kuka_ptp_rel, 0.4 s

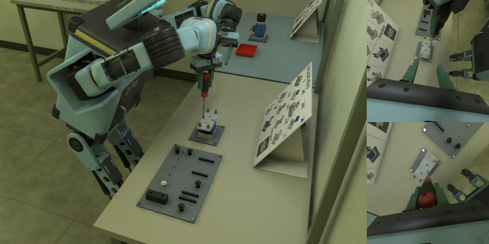R joints 144 7 -102 102 120 -77 128, 376 41 230, -1 1 -100, -65 -76 0, 33. L joints 116 72 -76 123 126 -71 -39, 387 205 263, 0 -66 -75, -100 0 0, 46. Torso joints 439. Base. Camera 694 -1068 856, -28 77 -57, 94 35 1

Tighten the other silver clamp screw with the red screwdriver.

R: PTP_REL {A1 2.30, A2 -0.69, A3 -2.63, A4 -0.06, A5 2.22, A6 2.48, A7 18.89}
R: GRIP(0.5)
L: PTP_REL {A1 -0.14, A2 -0.01, A3 -0.11, A4 -0.01, A5 -0.07, A6 0.09, A7 -0.08}
